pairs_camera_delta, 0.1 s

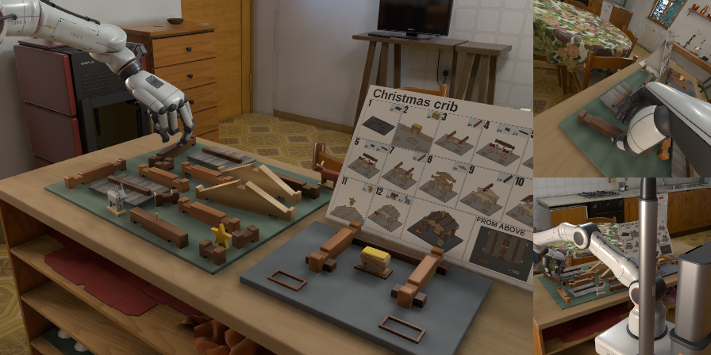R -255 -111 1367, 5 85 53, 93 16 -34, 29, tips 21 41 177, 34 91 178, 9 92 178, -14 57 94, -31 55 85. Base. Camera 502, 1 -92 -39

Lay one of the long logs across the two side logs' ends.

position x=-1 y=+9 z=+5 grip=-1 thumb thumb_x=+0 thumb_y=+1 thumb_z=+0 index index_x=+0 index_y=+0 index_z=+0 middle middle_x=+0 middle_y=+0 middle_z=+0 ring ring_x=+0 ring_y=+0 ring_z=+0 little little_x=+0 little_y=+0 little_z=+0
